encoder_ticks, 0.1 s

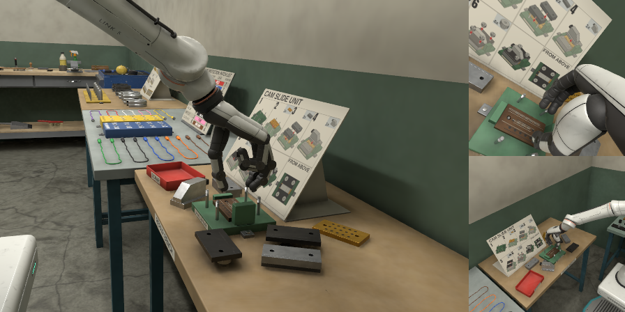R joints -17 3 118 -31 28 28, 606 150 97, 0 0 -100, 100 1 0, 45, tips 21 33 176, 33 100 178, 9 100 178, -14 57 94, -31 55 85. Torso joints 457. Base. Camera 316 -655 389, 32 91 -26, 95 -32 4
1855,2086,3391,1697,2370,2362,45,21,33,176,33,100,178,9,100,178,-14,57,94,-31,55,85,457,0,0,2048

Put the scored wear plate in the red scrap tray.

1846,2091,3400,1699,2347,2371,45,21,33,177,34,100,178,9,100,178,-14,58,94,-30,56,85,457,0,0,2048
